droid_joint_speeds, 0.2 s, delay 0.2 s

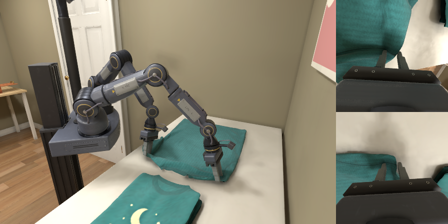R joints 7 65 -34 66 3 30 21, 603 -459 30, 19 -24 -95, -68 -74 5, 32. L joints -61 77 -23 89 51 38 -33, 317 -198 32, -20 -25 -95, -64 -70 32, 30. Torso joints 585. Base. Camera 234 -1073 580, 21 92 -34, 97 -22 -1

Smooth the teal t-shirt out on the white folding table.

[-0.08, -0.29, -0.04, 0.16, -0.04, 0.12, -0.06, 0.71, -0.32, -0.17, -0.26, 0.03, -0.02, 0.27, 0.23, 0.69, 0.002, 0.000, 0.000, 0.00]
